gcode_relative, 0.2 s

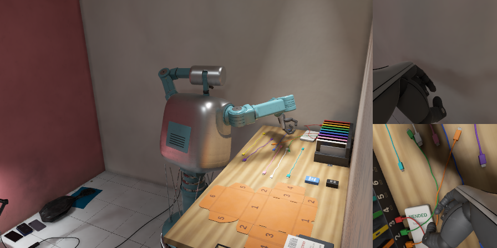R 626 -350 75, 53 -80 -29, -35 11 -93, 11, tips 18 29 107, 18 66 108, 6 44 74. L 505 271 283, 58 -21 -79, -34 -94 0, 5, tips 18 -32 106, 18 -62 108, 6 -43 74. Base. Camera -1180 -1152 804, 66 67 -34, 70 -71 -5

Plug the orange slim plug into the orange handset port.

T1 G91 G1 X-16.5 Y11.2 Z-2.7 A2.5 B7.5 C-11.6 S11.3
T2 G91 G1 X0.0 Y0.0 Z0.0 A0.0 B0.0 C0.0 S5.7
